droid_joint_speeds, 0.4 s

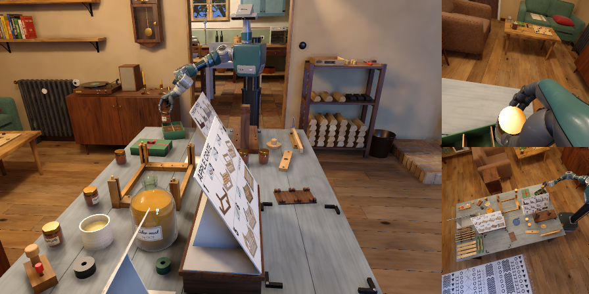R joints 54 49 -58 94 24 -98 129, 620 -338 135, 41 1 -91, 3 -100 0, 42, tips 15 18 124, 24 75 126, 6 75 125, -10 43 56, -22 42 51. Torso joints 687. Base. Camera 2114 659 656, -85 -36 -40, -38 92 -1

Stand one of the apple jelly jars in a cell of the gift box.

[-0.03, -0.02, -0.01, -0.03, -0.03, 0.02, 0.04, 0.72, 0.000, 0.000, 0.000, 0.000, 0.000, 0.000, 0.000, 0.000, 0.000, 0.000, 0.000, 0.000, 0.000, 0.000, 0.000, 0.000, 0.000, 0.000, 0.000]
